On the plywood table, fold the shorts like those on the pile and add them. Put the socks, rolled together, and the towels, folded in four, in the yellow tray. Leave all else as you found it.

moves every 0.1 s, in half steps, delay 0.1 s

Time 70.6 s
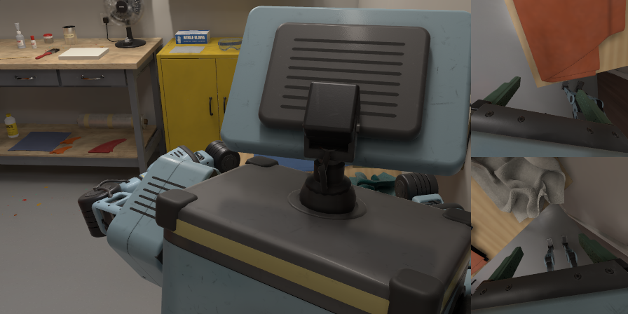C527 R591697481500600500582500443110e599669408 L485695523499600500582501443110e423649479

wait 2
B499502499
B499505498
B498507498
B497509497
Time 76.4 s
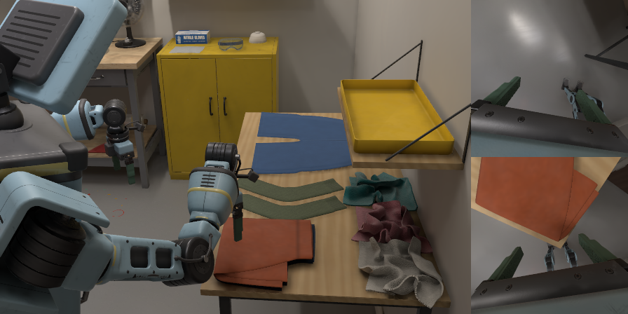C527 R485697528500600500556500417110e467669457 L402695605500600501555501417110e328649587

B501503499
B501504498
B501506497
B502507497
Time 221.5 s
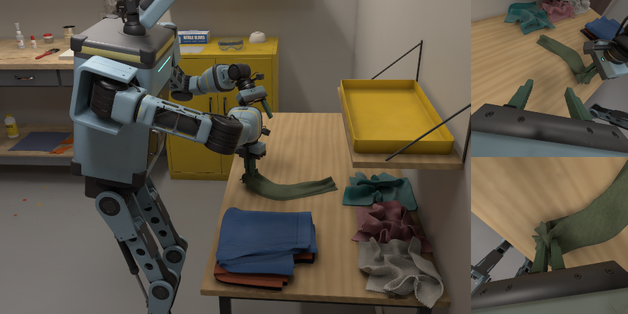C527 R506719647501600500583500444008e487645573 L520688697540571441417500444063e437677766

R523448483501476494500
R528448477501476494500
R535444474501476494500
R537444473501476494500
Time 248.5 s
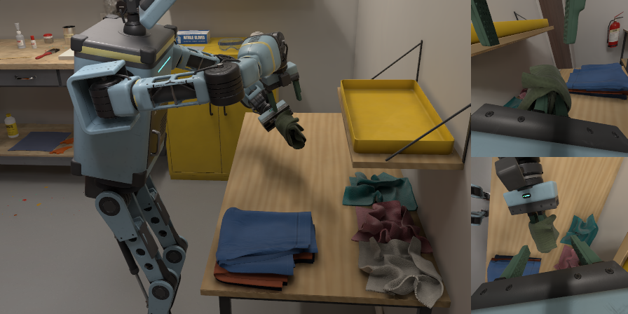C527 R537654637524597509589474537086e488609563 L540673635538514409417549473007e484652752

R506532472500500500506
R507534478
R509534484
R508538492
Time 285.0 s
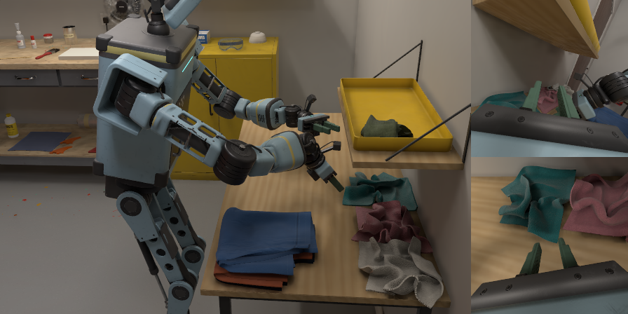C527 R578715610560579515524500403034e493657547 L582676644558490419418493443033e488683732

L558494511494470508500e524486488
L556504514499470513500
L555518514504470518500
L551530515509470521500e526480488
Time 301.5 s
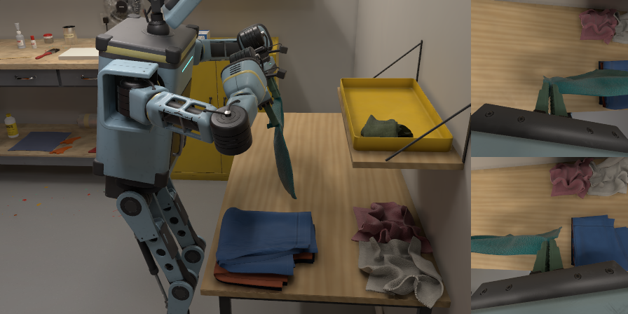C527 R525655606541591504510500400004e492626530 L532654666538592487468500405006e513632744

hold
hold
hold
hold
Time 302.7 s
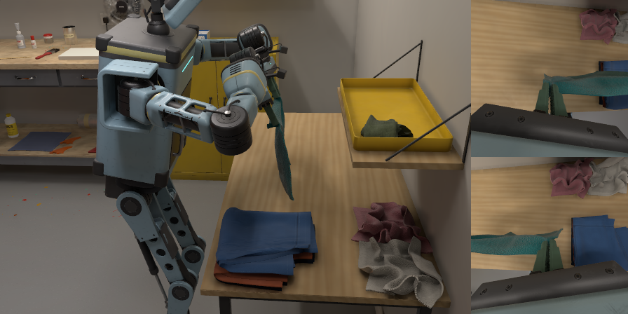C527 R525655606541591504510500400004e492626530 L532654666538592487468500405006e513632744

hold
hold
hold
hold
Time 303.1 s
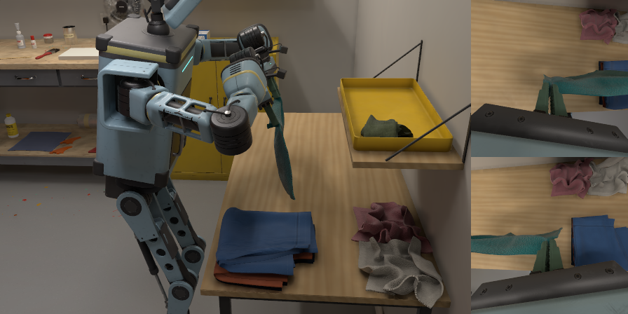C527 R525655606541591504510500400004e492626530 L532654666538592487468500405006e513632744

R516510498 L516510498e499490504
R532520495 L532520495e500486508
R544528494 L544526496e499496504
R548530493 L548530495e498510500
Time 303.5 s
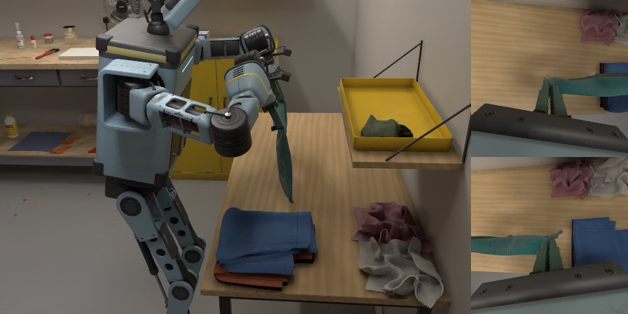C527 R531659605540592504510500400004e492628530 L537658665538592487468500405006e513630745

R548532495500500498500 L548534495500500498500
R546534496501500496500 L544536494499500496500
R546536494501500494500 L544536494499500494500
R546538494501500494500 L546538494499500494500
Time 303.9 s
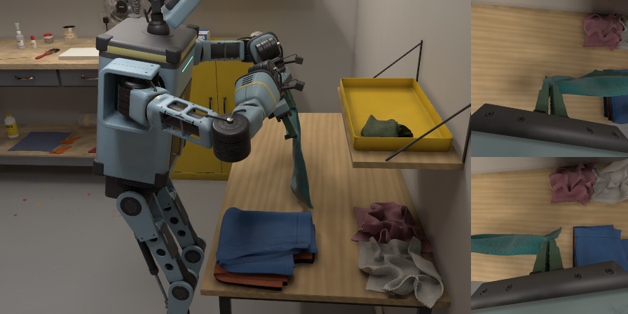C527 R541666604542590504510500400004e492632530 L547666664540591487468501405006e513634744

R548542495501500494500 L550542495497500495500
R552546494501500494500 L552546494497500495500
R556550493501500494500 L554550494499500494500
R556550493501500494500 L556550493498500492500
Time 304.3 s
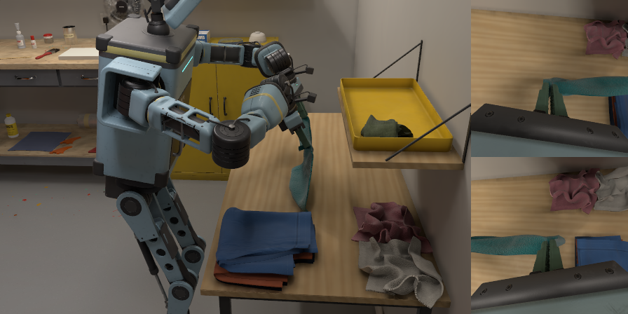C527 R552676603546589505510500400004e492638532 L559675662543589486468500405006e512639742

R554548494501500494500 L556548493498500492500
R554548494501500494500 L554548494497500495500
R554546492501500494500e505516513 L552546494497500495500
R552546494501500494500e508514517 L552546494499500494500
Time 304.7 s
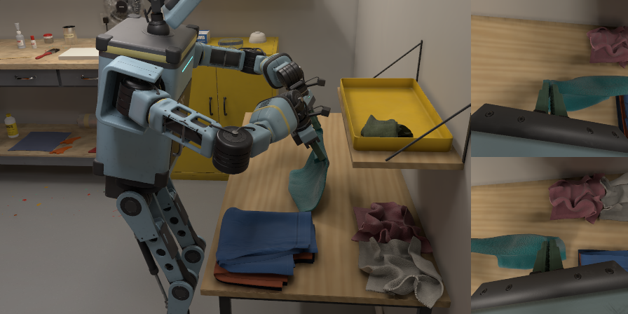C527 R564686601550587505510500401004e493642535 L571686661547587484468500405006e513644739

R554544494501500494500e509516521 L554546494499500494500
R552544492499500494500 L552544494499500494500
R550542493501500494500 L548540495499500494500
R542538497 L542536495
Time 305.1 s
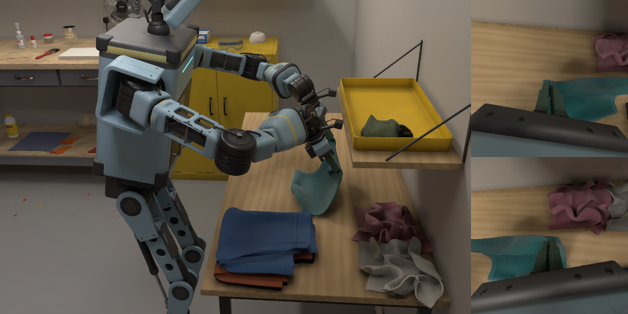C527 R576696600553585505510500401004e494646540 L582696660551585484468501405006e513648734

R532528497501500496500 L532530495497500497500
R520520498501500494500 L520520498497500495500
R500512500499500496500 L502510500499500496500
R484506502 L484506502500500500500
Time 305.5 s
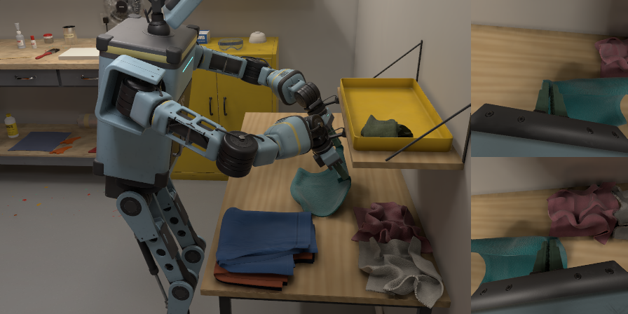C527 R580701599556583506510500401004e495649542 L586700659553583483468500405006e513651731

R472502502498502502500 L470504503500500502500
R462506505499500504500 L462506505
R454510506499500506500 L456510506501500504500
R450516505499500506500e488504482 L450516507501500506500
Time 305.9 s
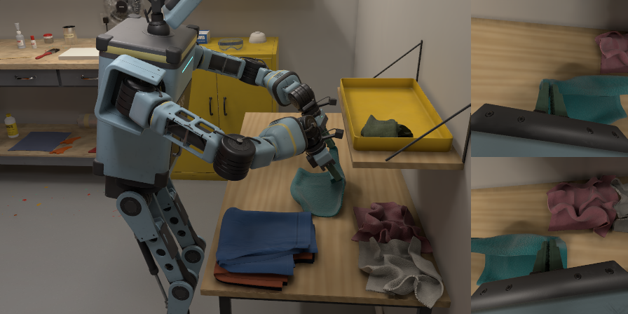C527 R572702600553584505510500400004e493650539 L579702660551584483468500405006e511652735

R448522506499500506500e488504484 L448522508504500507500
R450526505500500508500 L450524505504500507500
R454528504500500508500 L454526504502500508500
R458530505499500506500 L458532505501500506500
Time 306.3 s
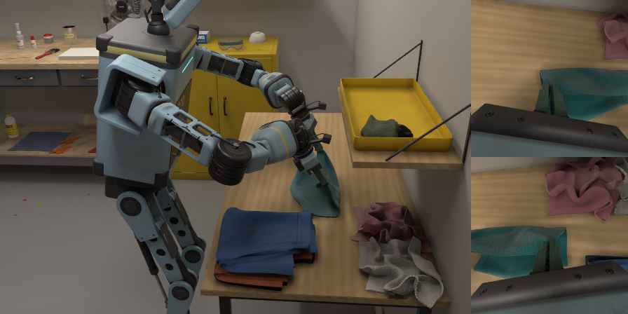C527 R561707601549587505510500401004e490652536 L568707661547587485468500405006e508655738

R462532505499500506500 L463532506503500505500
R466530504499500506500 L464530504504500507500
R474526502499500506500 L474524502501500506500
R482520502499500506500 L482520502501500506500e498502502
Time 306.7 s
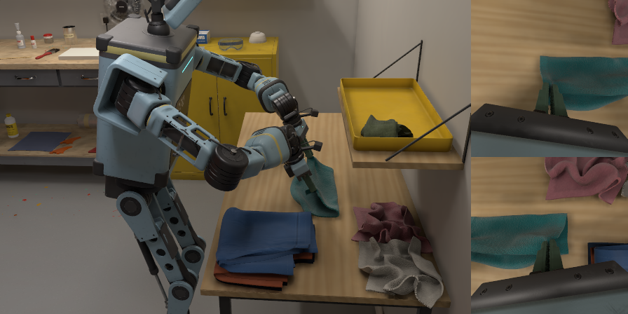C527 R554714602545589505510500401004e487655535 L561713662543589486468501405006e506658740

R490510500 L490512502e500498500
R496504501 Le500498500
hold
hold
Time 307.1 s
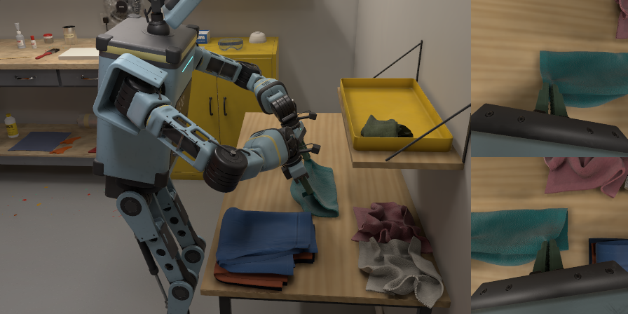C527 R553715602544590505510500401004e487656536 L559715663542590487468501405006e506658740

hold
hold
R488482503 L488482503
R475462506 L475464506
R463444508 L463446510
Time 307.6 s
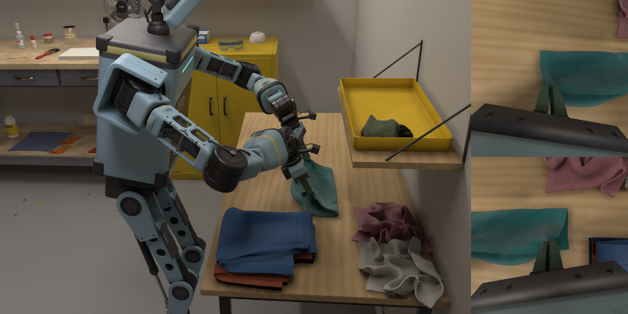C527 R551713603544590505510500401004e487654534 L558712663542590487468500405006e506657742

R456438512e503474485 L455438510
R454432513e505470487 L454432513
R451434511 L454432513
R451434511 L451432511
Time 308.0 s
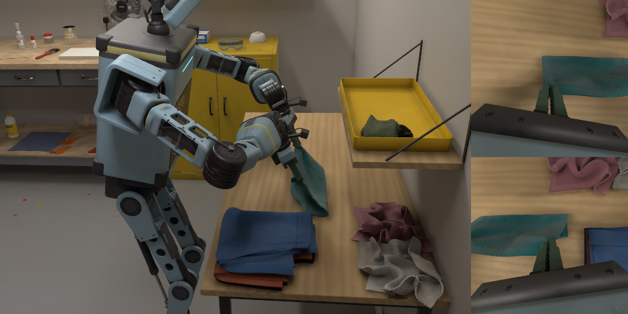C527 R542699605544590505510500401004e487649531 L548699665542590487468500405006e505652747

R449432512 L449432512e502470518
R449432512 L447434512e504468516
R449434512 L449434512e503470512
R457446510 L459446509e504476507
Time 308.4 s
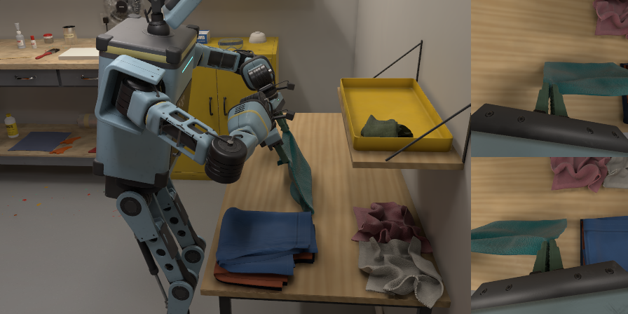C527 R531684607544590505510500401004e489644530 L537684668542590487468501405006e505645751

R469460507 L471460507
R484482504 L484480504
hold
R500500500 L500500500
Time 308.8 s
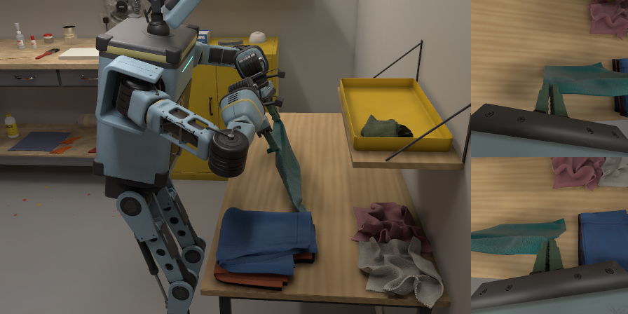C527 R525677609544590504510500401004e490642531 L531677669542590487468501405006e506643751

hold
hold
hold
hold
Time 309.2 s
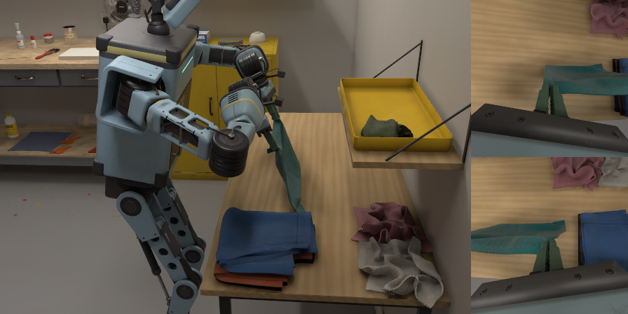C527 R525677609544590504510500401004e490642531 L531677669542590487468501405006e506643751

B494500500
B483500500
B470500500
L490496500 B458500500
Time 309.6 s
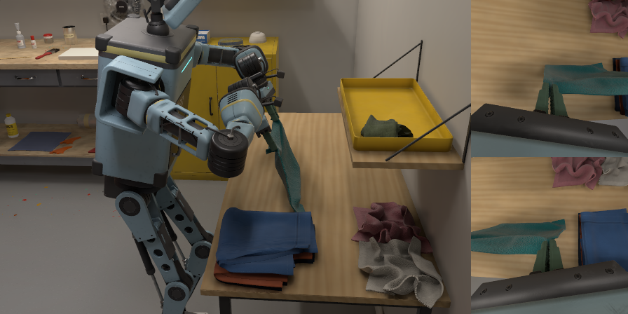C527 R521678609543590504510500401004e484642532 L528677669541590487468500405006e499643752

B448501500
B441501499
B438500499
B438500500
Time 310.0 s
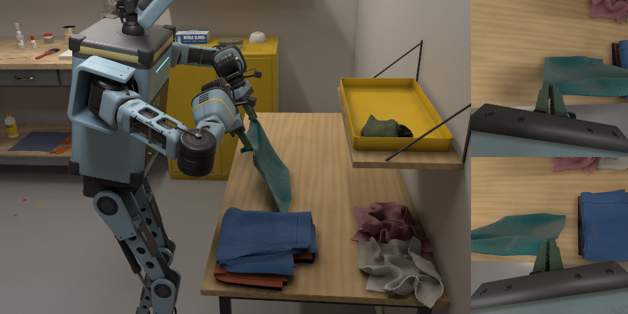C527 R498677612543590504510500401004e459642535 L504677672541590487468500405006e475643755

B441500500
B448501500
B457501499
B468500500
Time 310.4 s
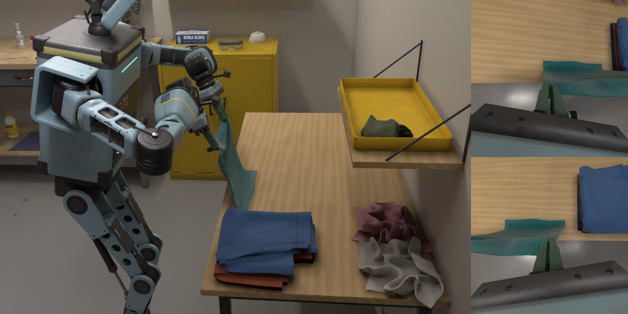C527 R472677615544590504510500401004e436642537 L479676675542590487468501405006e452643757

B481500500
hold
hold
hold
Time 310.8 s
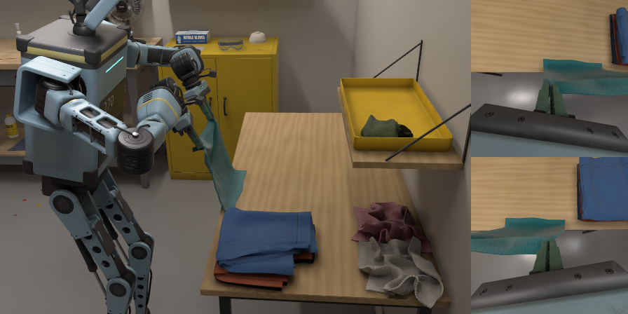C527 R465677616544590504510500400004e431642538 L472676676542590487468501405006e448643758

hold
hold
hold
hold
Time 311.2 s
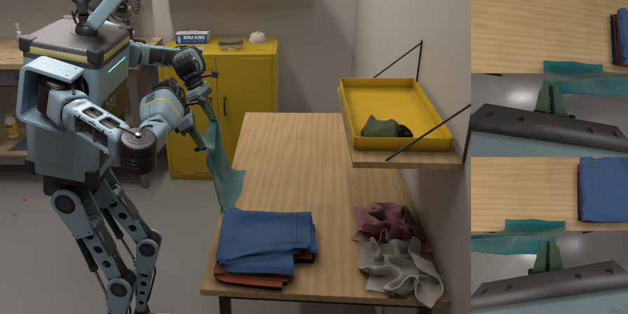C527 R466677616544590504510500400004e431642538 L473677676542590487468501405006e448643758

hold
hold
hold
hold
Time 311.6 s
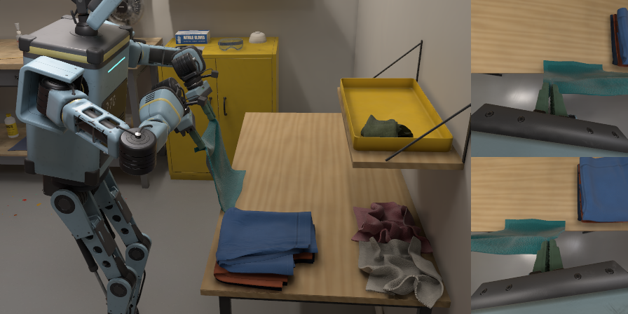C527 R466677616544590504510500400004e431642538 L473677676542590487468501405006e448643758

hold
hold
R480494502498500509500 L480494502502500510500
R460486505498500519500 L460488505506500519500
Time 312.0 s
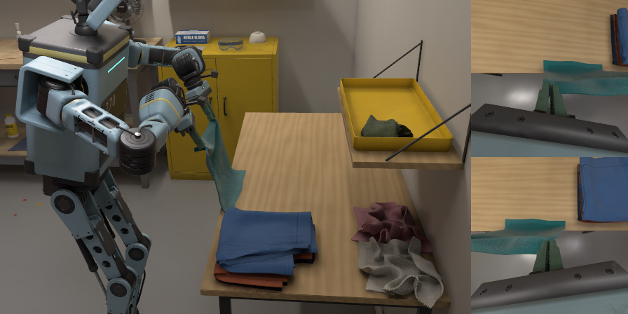C527 R466677616543590504510500400004e432642538 L472677676541590487468500405006e448643758

R448482506499500523500 L450484505507500521500
R446486506498500525500e512476509 L448488506507500521500
R454488504497500523500e514462507 L454490504507500523500e512478489
R468496503497502521500e511460502 L468496503507500521500e513470493
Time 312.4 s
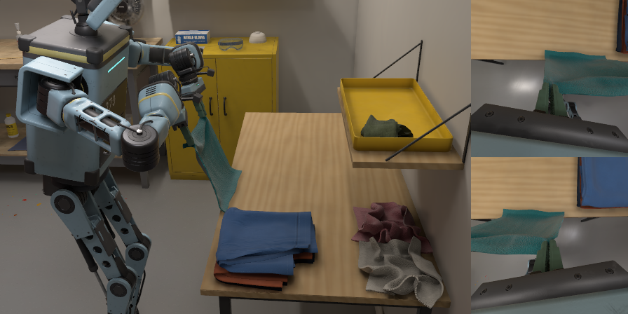C527 R455674617527596503510500401004e434637540 L462674677526596491468500405006e450640755

R486520501e503478497 L486520501e504490499
R502538500500500502500e497502495 L502540500
R504532499e495512495 L504532501
L502510502500500498500
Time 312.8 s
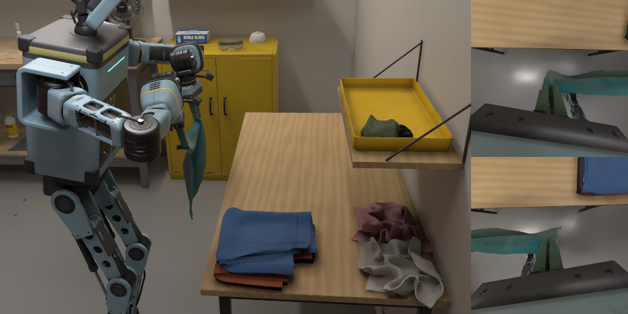C527 R452679617520598502510500400004e434636540 L459679677519598494468500405006e450640756

L500500500
R500500500
hold
hold
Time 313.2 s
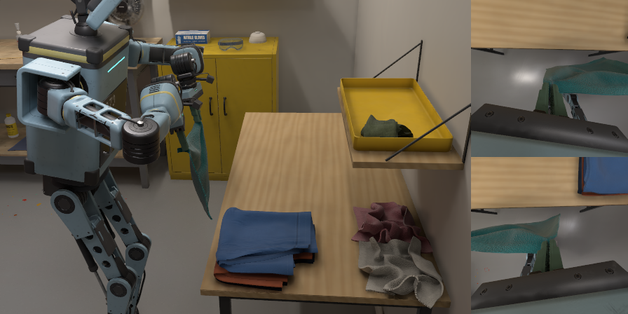C527 R453679617521598502510500400004e434635539 L459679677520598493468500405006e450640756

hold
hold
hold
hold
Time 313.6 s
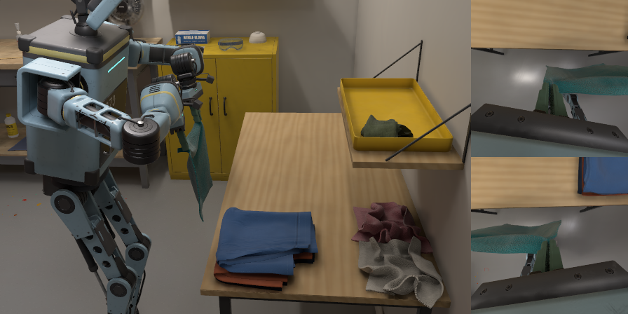C527 R453679617521598502510500400004e434635539 L459679677520598493468500405006e450640756

hold
hold
hold
hold
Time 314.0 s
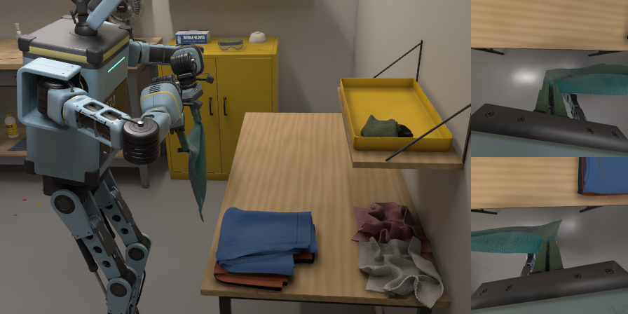C527 R453679617521598502510500400004e434635539 L459679677520598493468500405006e450640756

hold
hold
hold
hold
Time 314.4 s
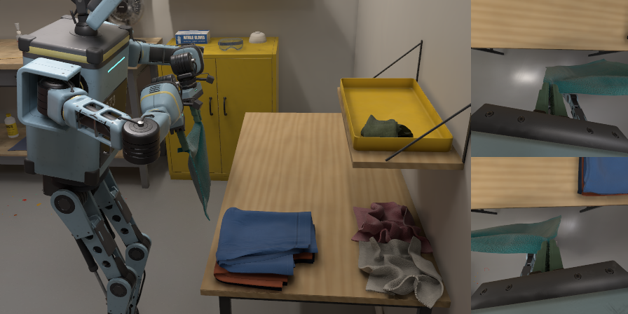C527 R453679617521598502510500400004e434635539 L459679677520598493468500405006e450640756

R504500499 L504500499
R526502496500500492500 L526502496498500492500
R552504494501500485500 L552504494494500485500
R572506492502500481500 L570504492494498483500
